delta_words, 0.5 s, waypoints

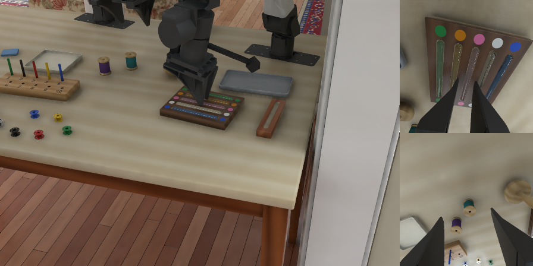R -177 470 1222, 1 100 -10, 90 -5 -43, 75. L -3 554 964, -19 98 9, -42 0 -91, 25. Camera 1366, -1 56 83, 100 2 0

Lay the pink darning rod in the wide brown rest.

R right 0 tipaway 0 L right 21 up 50 away 35 tipaway 0
